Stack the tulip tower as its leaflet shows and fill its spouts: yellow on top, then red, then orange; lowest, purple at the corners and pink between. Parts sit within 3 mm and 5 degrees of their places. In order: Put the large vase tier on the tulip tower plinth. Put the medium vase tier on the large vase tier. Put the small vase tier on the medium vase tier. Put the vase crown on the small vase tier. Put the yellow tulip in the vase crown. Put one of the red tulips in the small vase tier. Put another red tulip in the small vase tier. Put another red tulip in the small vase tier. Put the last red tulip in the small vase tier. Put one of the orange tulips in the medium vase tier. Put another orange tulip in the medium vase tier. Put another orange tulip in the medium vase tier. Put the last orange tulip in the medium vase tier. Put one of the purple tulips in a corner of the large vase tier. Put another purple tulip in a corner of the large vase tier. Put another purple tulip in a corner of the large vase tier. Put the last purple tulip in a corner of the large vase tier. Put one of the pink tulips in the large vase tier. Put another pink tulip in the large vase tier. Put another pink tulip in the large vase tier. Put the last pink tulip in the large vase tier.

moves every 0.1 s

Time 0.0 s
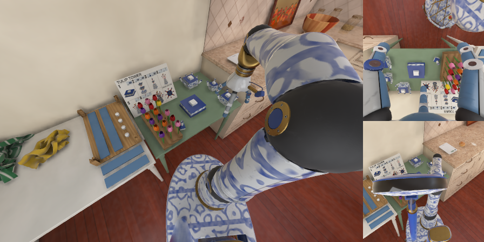C555 R554601349499600500400499494142t500418647i571541647m429541647e536528270

hold
R500497500
R500490500e500491500
R500482500e500482500
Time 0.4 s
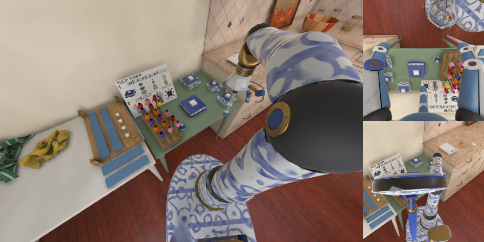C555 R554600349500600500400500494142t500418647i571541647m429541647e536529270

R500476500e500478500
R500475500e500479500
R500477500e500479500
R500480500e500479500
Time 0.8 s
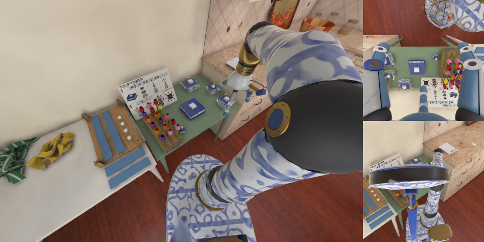C555 R554599350500600500400500494142t500418647i571541647m429541647e536529270

R500486500e500479501
hold
hold
hold
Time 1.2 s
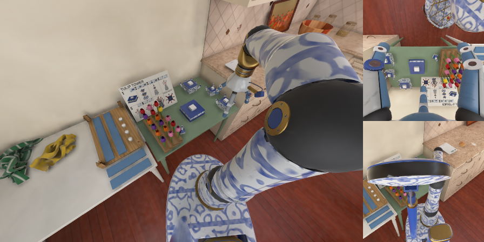C555 R554601349499600500400499494142t500418647i571541647m429541647e536528271

hold
hold
B501499501
B504496504
B510491510
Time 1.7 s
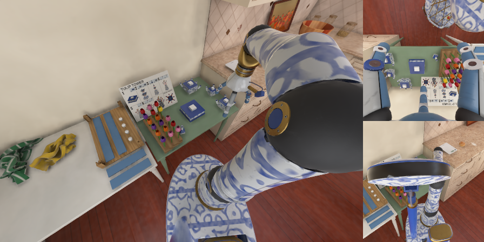C555 R554601350500600500400500494142t500418647i571541647m429541647e537528271

B517486517
B523480523
B528475528
B534471533
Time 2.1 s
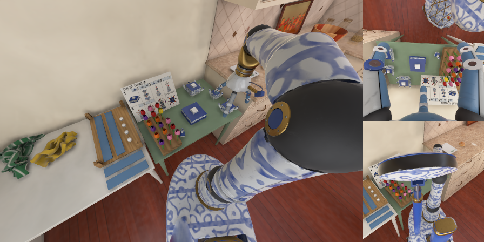C555 R554601350500600500400500494142t500418647i571541647m429541647e536528271

B539468538
B543465542
B546462545
B548460547
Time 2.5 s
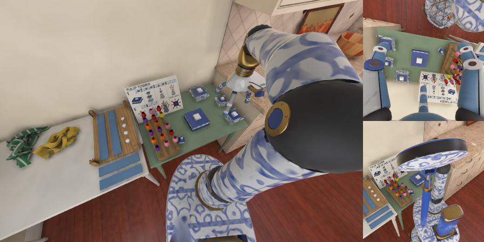C555 R554601350500600500400500494142t500418647i571541647m429541647e536528271

B549459548
B549460548
B548460547
B546461545
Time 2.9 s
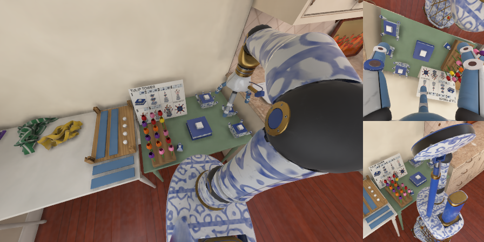C555 R554601349500600500400500494142t500418647i571541647m429541647e536528270

B544464543
B540467539
B535470535
B530474530
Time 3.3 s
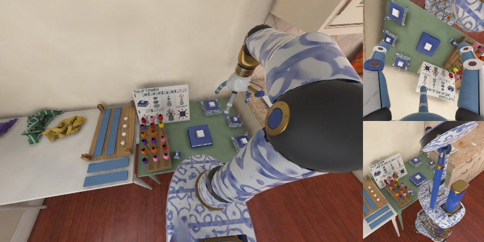C555 R554601349499600500400499494142t500418647i571541647m429541647e536528270

B525478524
B519483518
B512489513
B506495506
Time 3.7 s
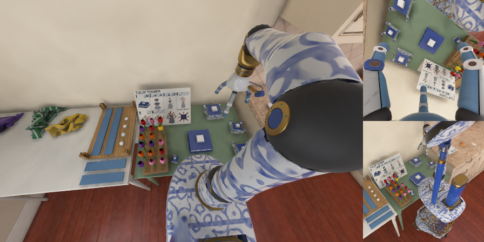C555 R554601349499600500400499494142t500418647i571541647m429541647e536528270

hold
hold
hold
R503502505t500502500i499499500m501499500
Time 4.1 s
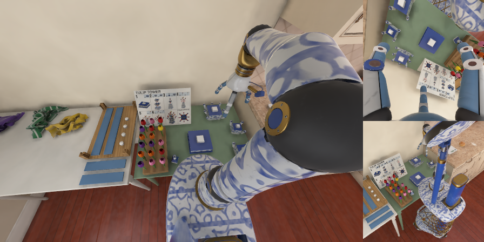C555 R554601349499600500400499494142t500418647i571541647m429541647e536528271

R505506513t500507500i494497500m506497500
R507518524t500512500i490494500m510494500
R508529533t500511500i490495500m510495500
R509535538t500508499i491495499m509495499
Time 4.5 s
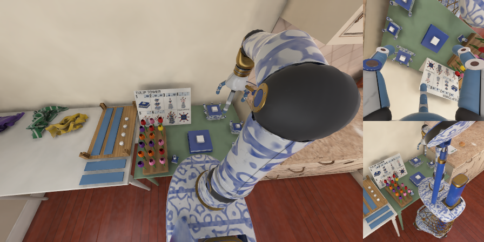C555 R556608359499600499400499494125t500430647i561535647m439535647e535529282

R509537540t500506500i491495500m509495500
R508538540t500505500i491494500m509494500
R508539540t500506500i490494500m510494500
R508539540t500507500i490494500m510494500
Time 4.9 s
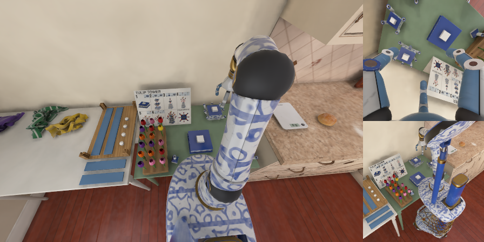C555 R560625376500600499400499494102t500437647i550529647m450529647e535536303

R508539540t500508500i490495500m510495500
R508540539t500508500i496498500m504498500
R508540539t500508500i497498500m503498500
R508541538t500508500i498499500m502499500
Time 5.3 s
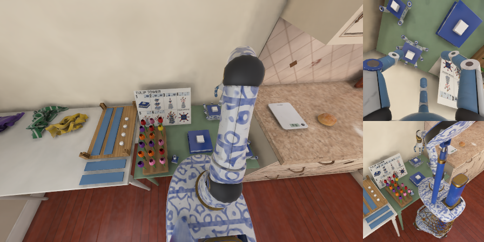C555 R564642393500600499400500494084t500447647i542524647m458524647e538549322

R509542537t500501500i493496499m507496499
R508543535t500512499i480489496m520489496
R508545533t500502500i498499500m502499500
R508546530t500501500i506503501m494503501
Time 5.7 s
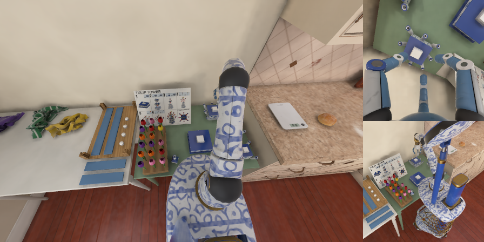C555 R568660408500600499400500494059t500457646i530517645m470517645e543567338

R508546526
R505538519
R503527512e501525510
R501514505i501501500m499501500
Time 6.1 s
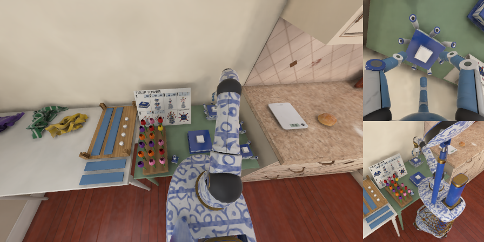C555 R570677416500600499400500494075t500454647i539523647m461523647e546583345

hold
hold
R500500500
hold
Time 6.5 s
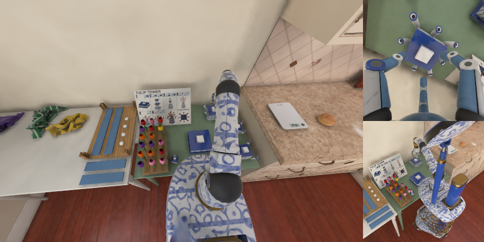C555 R570678417500600500400500494076t500454647i540523647m460523647e545584346

hold
R499509500t500505500i496497500m504497500
R498518499
R498524499t500505500i496497500m504497500
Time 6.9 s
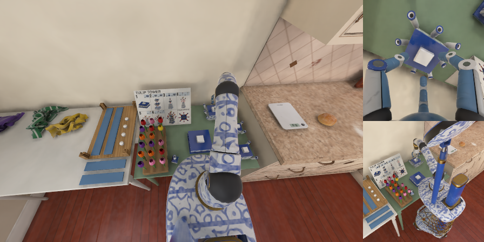C555 R569683416500600500400500494068t500458647i537521647m463521647e546586346

R499525499t500504499i495497499m505497499
R500522500t500512497i485492496m515492496
R500517500501499500500t500501500i499500500m501500500
R500509500t500497501
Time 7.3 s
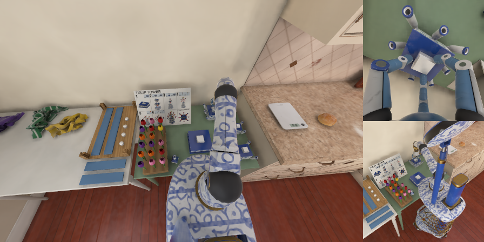C555 R569692416500600500400500493054t500464646i530517645m469517645e546591348

Ri507504502m494504502
Rm496503501
Rm498501500
Rm500501500
Rm501500500
Rt500505500i495497500m505497500
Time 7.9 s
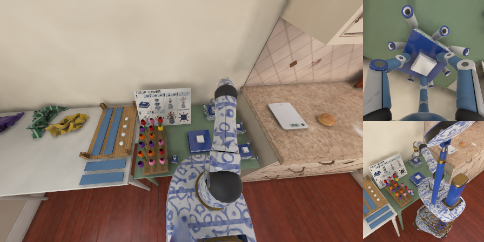C555 R569692416500600500400500493063t500460646i534520647m465520647e546591348

R500501499t500511500i490494500m510494500
Rt500512500i489494500m510494500
R500501500t500512500i489494500m500500499
Rt500500499i499499499m503498499
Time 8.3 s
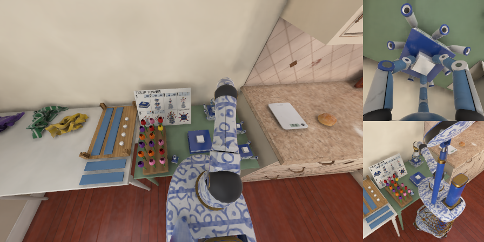C555 R569692416500600501400500493046t500473647i525515648m469518647e546591348

R500502499t500502498i494497497m510495497
Rt500506496i488493493m517491494
R500502500t500510496i485492493m519490493
R501495500
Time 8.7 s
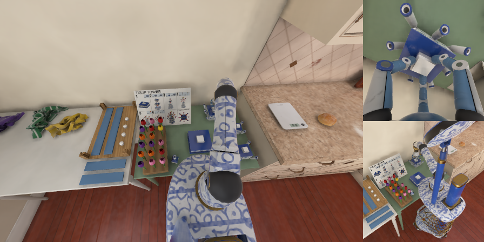C555 R569693416500600500400500493043t500473645i525513645m470516646e546591348

R501484499
R500473499t500507498i486495495m516493495
R500468500t500500501i492498497m510497497
R500471500t500504500i494497499m506497499
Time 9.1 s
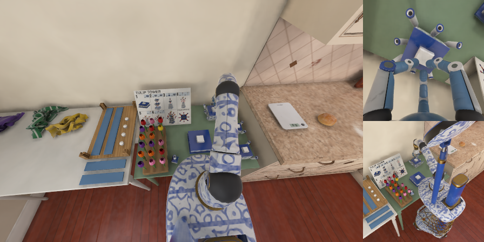C555 R569682416500600501400500493017t500480643i512507641m486508641e546585346

R500478500t500494504i508504506m493504506
R500486500t500494503m492504505
R500493500t500500501i501500502m500500502
Rt500501501i502501501m500500501
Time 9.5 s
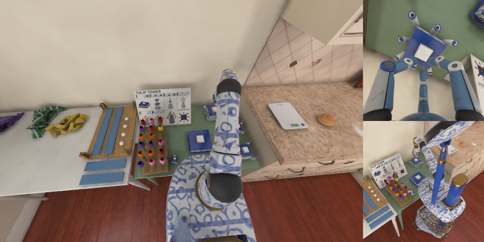C555 R569676416500600500400500493025t500478646i517509645m482510645e546581345

R500500500t500502500i497499499m503499499
Rt500506498i492496497m508495497
R500497500t500493500i507505501m493504501
R500490500t500486501i515508502m486508502
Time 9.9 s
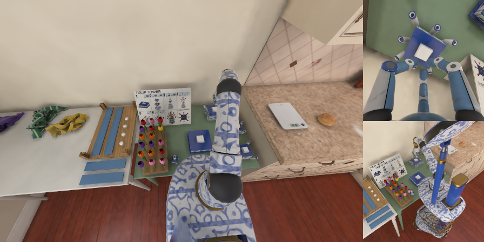C555 R569676416500600500400500493026t500477646i517510645m482510645e546581345

R500489499t500480501i520511502m481511502
R501494497500499500500t500482501i518510501m482510501
R501502497t500486500i514508500m487508500
R501509498t500492500
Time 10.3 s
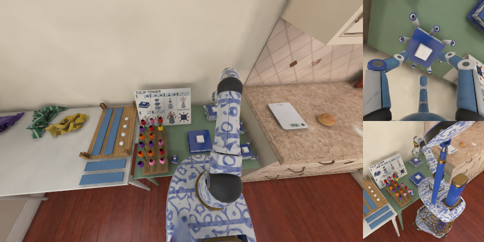C555 R570674415500600501400500492072t500455647i538522647m462522647e546579344

R500511499
Rm498501500
hold
hold
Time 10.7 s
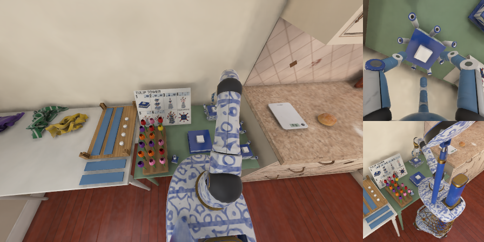C555 R570677415500600500400500492077t500453646i540523647m460523647e546580344

R500512500499499500500t500505500i496498500m504497500
R500524500
R500530501t500505500i496498500m504498500e498519507
R500528501t500502500
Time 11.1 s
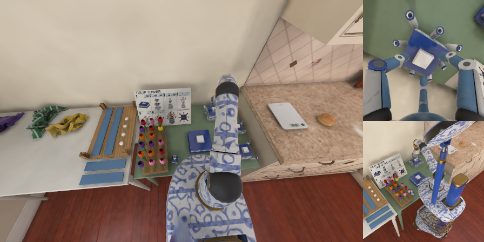C555 R569687415500600499400500492068t500458647i537521647m464521647e546586347

R499525500t500506499i492495498m508496498
R500520500t500501500i498499500m502499500
R501511500t500507499i492496499m508495499
Rt500498501i502501501m498501501
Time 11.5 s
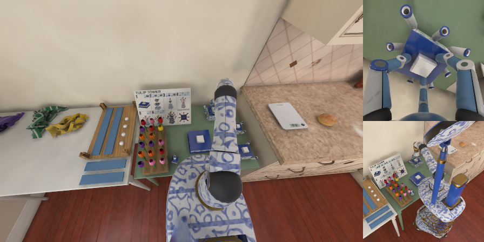C555 R570694416500600500400500492057t500464646i531518646m467518646e546592348

R500500499m498502501
hold
Rt500504500i498499500m500501500
R500500500t500510500i492495500
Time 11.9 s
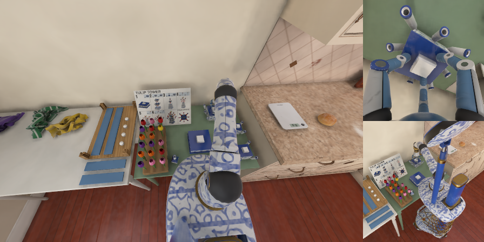C555 R570694415500600500400500492061t500463647i533519647m465520647e546591348

R500501500t500513500i490494500
Rt500513500i490494500
R500501500t500501499i499500499m503499499
Rt500505498i494497498m511494498
R499501500t500509496i488493495m517490496
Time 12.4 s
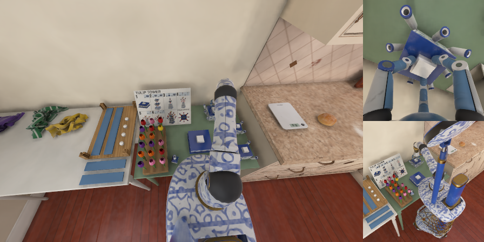C555 R570694415500600500400500492045t500473646i523513646m467519646e546592348

R500502499t500513495i485491493m520489494
R500500499
R500490499i486494494
R500478499
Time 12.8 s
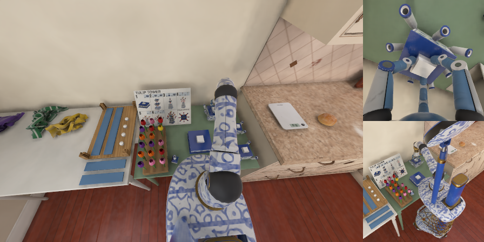C555 R569692415500600500400500492043t500474646i523512645m468518646e546591348

R500468500
R500465500
R500471500
R500479500
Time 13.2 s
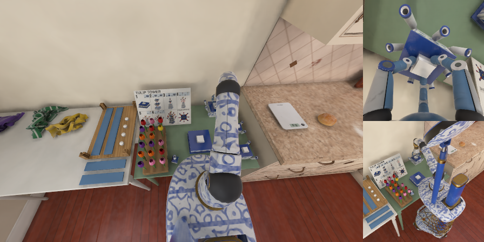C555 R569680415500600500400500492043t500474646i523512645m468518646e545583345

R500488500
hold
hold
hold
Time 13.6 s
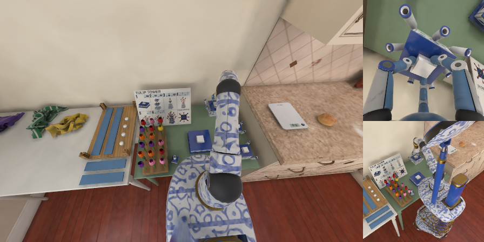C555 R569678415500600499400500492042t500474646i523512645m468518646e545582345

R495490491
R489481481
R482474471
R478472464500500500500
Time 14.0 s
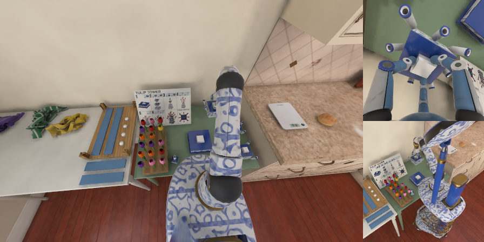C555 R564671406500600500400500492042t500475646i523512646m468518646e542571340

R475473461e479456471
R473476460
R469481460499501500500
R467487461
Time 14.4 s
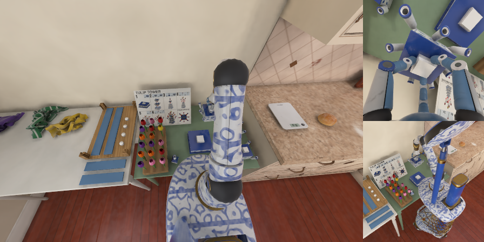C555 R552662390500600501400500493042t500475646i523512646m468518646e533553327

R464495462500501501500
R462500463
R463502462
R466502461
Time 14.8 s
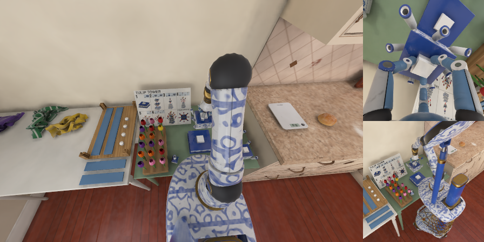C555 R536662374500600502400500494042t500475646i523512646m468518646e527544316

R470503462499501500500
R474505466i485495494
R483508478
R492509489
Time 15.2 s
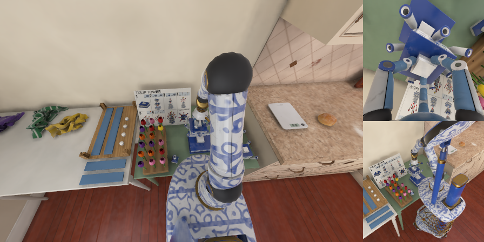C555 R527666362500600501400500495042t500475646i523512646m468518646e523540309

R498509496
R500507499
R500503500
hold
